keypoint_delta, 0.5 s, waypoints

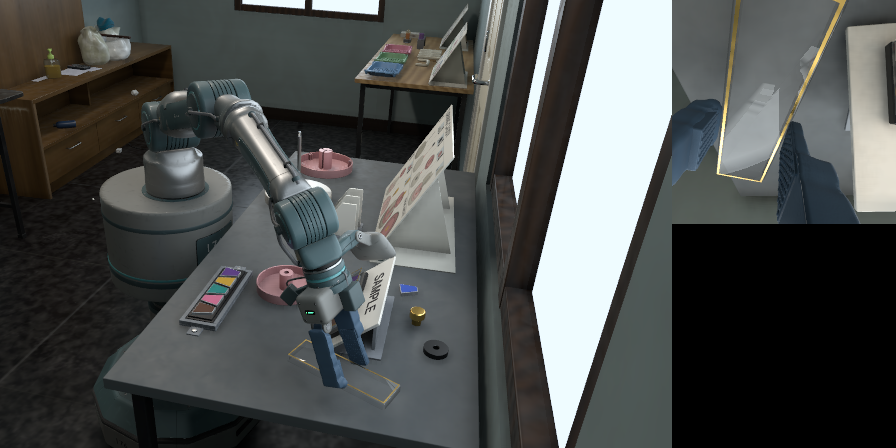R 64 600 722, 35 93 -13, 53 -8 84, 52. Base. Camera 648, 2 45 89, 100 -5 0

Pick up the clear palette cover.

R502486510494495492489504470 B500500500
